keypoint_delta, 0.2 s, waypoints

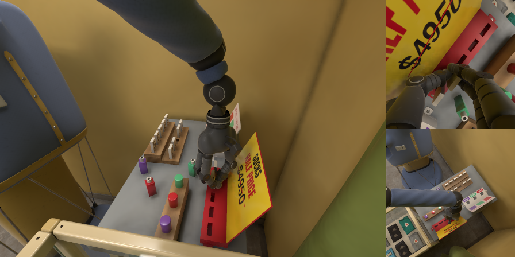R 59 410 353, 0 99 -16, -91 -7 -40, 0, tips 0 -7 175, 15 2 174, -15 14 179. Camera 1308, -1 54 84, 100 2 0

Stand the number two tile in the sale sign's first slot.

R500500500500501499500501499t500498500i500502500m500501500
